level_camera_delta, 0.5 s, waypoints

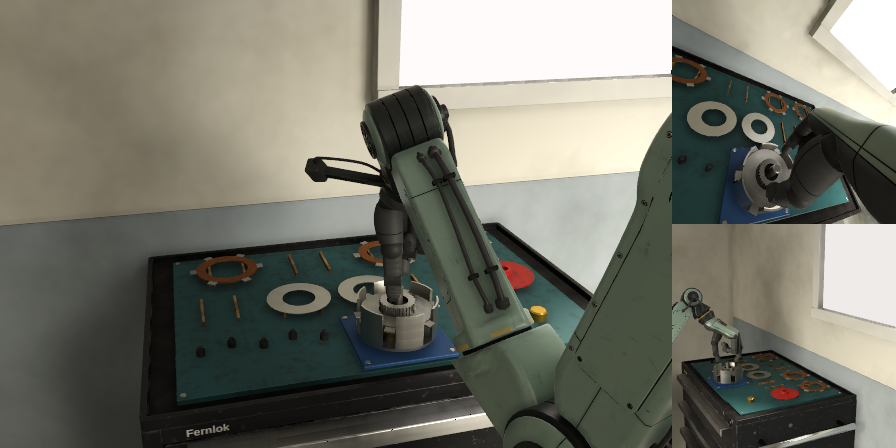R 83 379 772, 0 100 1, 28 -1 96, 33, tips 19 18 149, 20 89 150, 7 52 89, -13 49 79. Base. Camera 476, 0 37 93, 100 0 0

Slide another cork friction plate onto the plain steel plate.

R500500500500500500488t500508500i500491500m500500500r500500500 B500500500
